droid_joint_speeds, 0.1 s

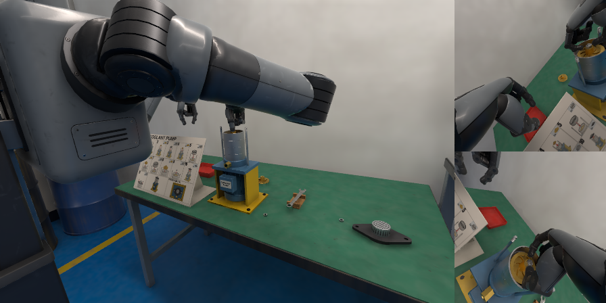R joints 60 42 -59 113 45 -75 53, 576 12 302, 0 -1 -100, 91 42 -1, 8, tips 17 29 108, 25 64 109, 6 43 75, -13 40 67. L joints 24 18 3 122 25 -107 3, 553 254 340, 1 1 -100, -97 26 0, 12, tips 17 -27 124, 25 -66 125, 6 -44 75, -13 -40 66. Torso joints 684. Base. Camera -95 -498 456, 74 61 -27, 62 -78 -8

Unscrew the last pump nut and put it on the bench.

[0.00, 0.00, 0.00, 0.00, 0.00, 0.00, 0.00, 0.97, 0.000, 0.001, 0.010, 0.000, -0.011, 0.010, 0.000, 0.000, 0.000, 0.000, 0.000, 0.000, 0.00, 0.00, 0.00, 0.00, 0.00, 0.00, 0.00, 0.88, 0.000, 0.000, 0.000, 0.000, 0.000, 0.000, 0.000, 0.000, 0.000, 0.000, 0.000, 0.000, 0.000, 0.000, 0.000, 0.00]
